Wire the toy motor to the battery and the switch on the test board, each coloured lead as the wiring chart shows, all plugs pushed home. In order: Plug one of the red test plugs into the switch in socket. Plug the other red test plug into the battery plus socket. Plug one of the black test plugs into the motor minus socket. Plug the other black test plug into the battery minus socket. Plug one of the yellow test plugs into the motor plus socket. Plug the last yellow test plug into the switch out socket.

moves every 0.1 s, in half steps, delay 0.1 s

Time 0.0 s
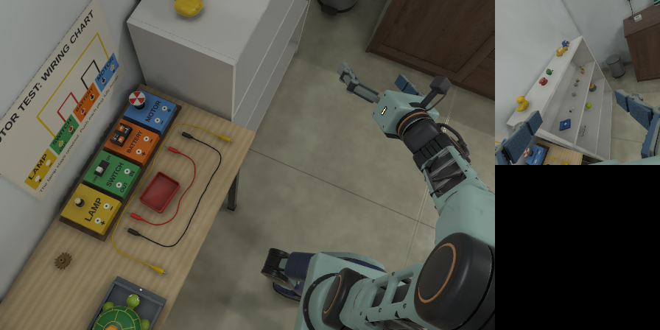C569 R575689378480543588595532505138e559600258

hold
B500497498
B499491492
B498483484
B497476477
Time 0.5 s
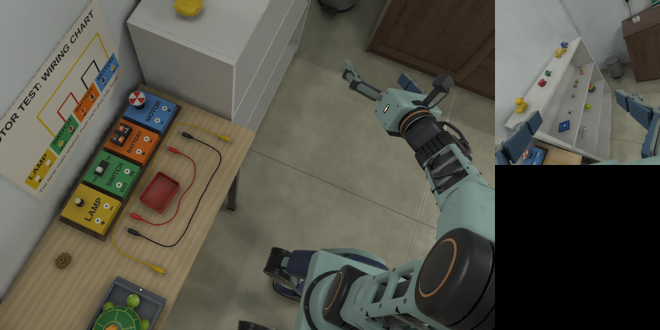C569 R579689380482543589595532503138e561600261

B497471473
B497470473
B497473476
B498478480
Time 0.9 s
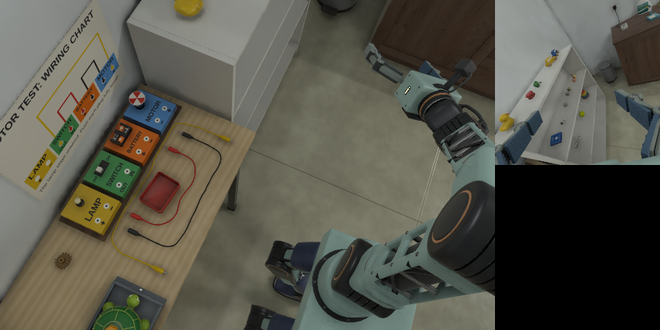C569 R594689391489543590595532496138e566600273

B499487487
hold
hold
hold
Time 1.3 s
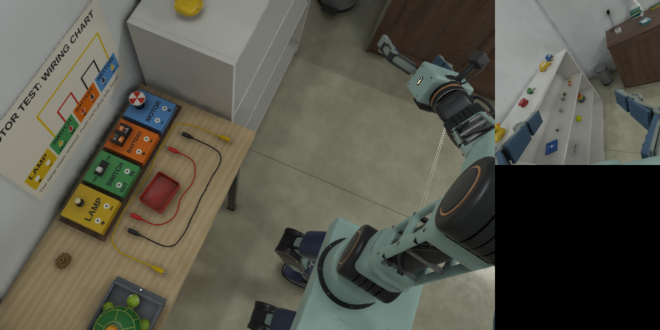C569 R598689393491543590594532494138e568600276

hold
hold
hold
R487502507497500505478
